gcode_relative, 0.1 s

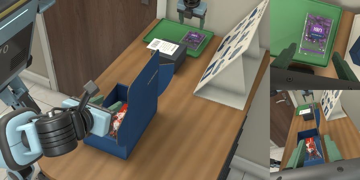R 627 -195 318, 1 91 -41, 100 -1 0, 40. L 601 547 118, 0 29 -96, 100 -4 -1, 78. Base. Camera 955 -709 923, -33 66 -68, 90 44 0

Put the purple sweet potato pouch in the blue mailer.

T2 G91 G1 X0.4 Y7.6 Z-13.5 A0.0 B0.0 C0.0 S100.4
